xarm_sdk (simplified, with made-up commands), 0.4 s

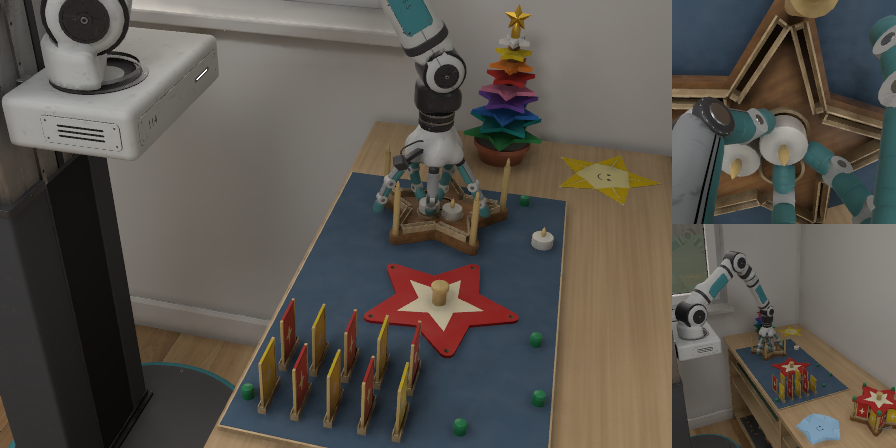R 544 220 813, 0 1 -100, -18 98 1, 30, tips 0 -24 146, 90 -29 145, 13 19 147, -13 18 146, -94 -30 143. Base. Camera 691 -1012 1561, -21 81 -54, 97 25 0
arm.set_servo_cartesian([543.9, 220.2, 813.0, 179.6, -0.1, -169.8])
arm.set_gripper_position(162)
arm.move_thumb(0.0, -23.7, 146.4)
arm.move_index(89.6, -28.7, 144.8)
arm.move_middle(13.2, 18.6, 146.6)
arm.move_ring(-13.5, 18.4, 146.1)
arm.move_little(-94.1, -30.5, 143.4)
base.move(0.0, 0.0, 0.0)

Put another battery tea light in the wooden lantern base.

arm.set_servo_cartesian([544.0, 220.0, 807.5, 179.6, -0.1, -169.8])
arm.set_gripper_position(83)
arm.move_thumb(0.0, -15.6, 142.9)
arm.move_index(89.7, -28.6, 144.7)
arm.move_middle(8.5, 11.9, 143.3)
arm.move_ring(-9.8, 12.8, 143.1)
arm.move_little(-93.8, -30.3, 143.6)
